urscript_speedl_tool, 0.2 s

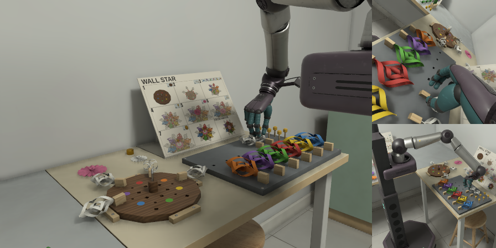R 249 282 998, 0 100 0, -76 0 -65, 24, tips 15 27 125, 24 66 125, 6 67 125, -10 41 65, -22 39 59. Base. Camera 339, -1 24 97, 100 3 0

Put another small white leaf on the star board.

speedl(in_tool([0.005, 0.003, 0.045, -0.02, -0.03, 0.00]), a=5)
rq_move(190)
set_thumb([0.000, 0.000, 0.000])
set_index([0.000, 0.000, 0.000])
set_middle([0.000, 0.000, 0.000])
set_ring([0.000, 0.000, 0.000])
set_little([0.000, 0.000, 0.000])
set_base([0.000, 0.000, 0.00])
